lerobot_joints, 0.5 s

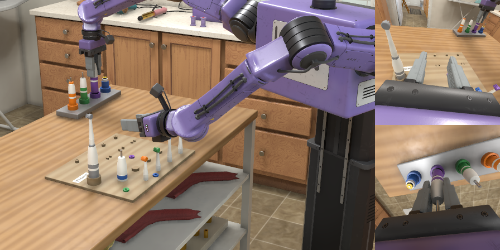R joints 147 65 -38 48 5 -77 26, 288 -800 114, 0 0 -100, 92 40 0, 25. L joints 109 -4 41 84 103 -37 31, 507 -215 162, 15 -96 -25, -99 -15 -1, 42. Torso joints 785. Base. Camera 1300 1019 742, -57 -73 -37, -79 62 0
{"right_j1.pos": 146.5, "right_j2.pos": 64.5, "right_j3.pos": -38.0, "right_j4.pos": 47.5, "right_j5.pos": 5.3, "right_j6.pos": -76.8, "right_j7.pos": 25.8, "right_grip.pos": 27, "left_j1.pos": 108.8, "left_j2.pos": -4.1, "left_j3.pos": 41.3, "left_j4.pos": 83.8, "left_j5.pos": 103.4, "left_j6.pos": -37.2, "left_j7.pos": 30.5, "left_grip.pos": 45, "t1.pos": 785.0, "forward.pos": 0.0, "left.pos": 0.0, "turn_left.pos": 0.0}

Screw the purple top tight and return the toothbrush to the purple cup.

{"right_j1.pos": 142.7, "right_j2.pos": 66.3, "right_j3.pos": -34.6, "right_j4.pos": 46.5, "right_j5.pos": 4.6, "right_j6.pos": -75.1, "right_j7.pos": 25.1, "right_grip.pos": 17, "left_j1.pos": 108.8, "left_j2.pos": -4.1, "left_j3.pos": 41.3, "left_j4.pos": 83.7, "left_j5.pos": 103.3, "left_j6.pos": -37.2, "left_j7.pos": 30.6, "left_grip.pos": 45, "t1.pos": 785.0, "forward.pos": 0.0, "left.pos": 0.0, "turn_left.pos": 0.0}
